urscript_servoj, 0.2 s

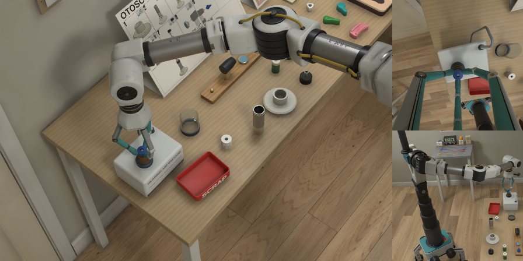R joints 75 41 -82 52 -98 81 -1, 663 -335 917, 0 0 -100, -98 -21 0, 20, tips 0 -17 199, 16 9 199, -12 8 199. Torso joints 463. Base. Camera 362 588 2350, 9 -57 -82, -99 -8 -6
servoj([1.3042, 0.7144, -1.4374, 0.9116, -1.7136, 1.4096, -0.0128])
rq_move(226)
set_thumb([0.000, -0.017, 0.199])
set_index([0.016, 0.009, 0.199])
set_middle([-0.012, 0.008, 0.199])
set_torso([0.463])
set_base([0.000, 0.000, 0.0000])

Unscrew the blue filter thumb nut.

servoj([1.3074, 0.7224, -1.4474, 0.9196, -1.7015, 1.4026, -0.6667])
rq_move(247)
set_thumb([0.000, -0.001, 0.195])
set_index([0.000, -0.002, 0.192])
set_middle([0.002, -0.002, 0.193])
set_base([0.000, 0.000, 0.0002])
